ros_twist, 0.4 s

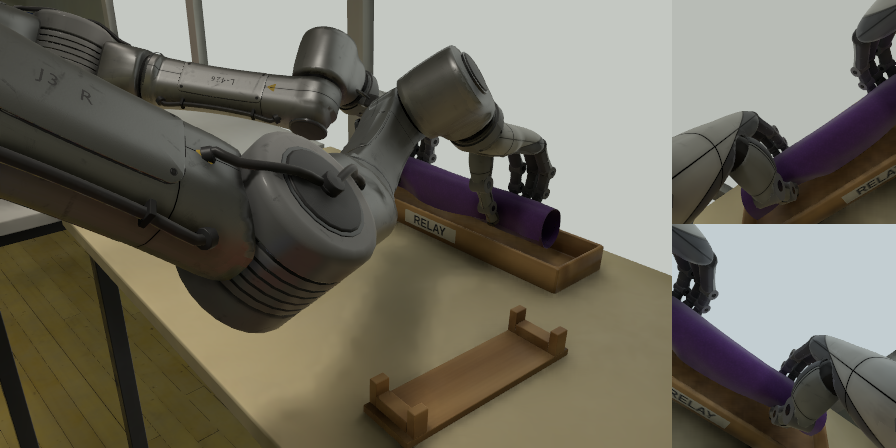R 851 -120 66, 21 0 -98, 98 1 21, 39, tips 14 22 134, 25 77 135, 7 77 135, -12 77 132. L 849 64 67, 21 1 -98, -98 -1 -21, 39, tips 14 -21 134, 25 -76 135, 7 -77 135, -11 -76 132. Base. Camera 216 -598 390, 54 73 -42, 80 -60 -2

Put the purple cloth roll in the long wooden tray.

right_twist: {linear: {x: 0.003, y: -0.002, z: -0.053}, angular: {x: 0.00, y: 0.00, z: 0.00}}
right_gripper: {position: 0.024}
right_thumb: {thumb_x: 0.000, thumb_y: 0.000, thumb_z: 0.000}
right_index: {index_x: 0.000, index_y: 0.000, index_z: 0.000}
right_middle: {middle_x: 0.000, middle_y: 0.000, middle_z: 0.000}
right_ring: {ring_x: 0.000, ring_y: 0.000, ring_z: 0.000}
left_twist: {linear: {x: 0.001, y: -0.002, z: -0.053}, angular: {x: 0.00, y: 0.00, z: 0.00}}
left_gripper: {position: 0.024}
left_thumb: {thumb_x: 0.000, thumb_y: -0.003, thumb_z: 0.000}
left_index: {index_x: 0.000, index_y: 0.004, index_z: -0.001}
left_middle: {middle_x: 0.000, middle_y: 0.000, middle_z: 0.000}
left_ring: {ring_x: 0.000, ring_y: 0.000, ring_z: 0.000}
cmd_vel: {linear: {x: 0.000, y: 0.000}, angular: {z: 0.000}}
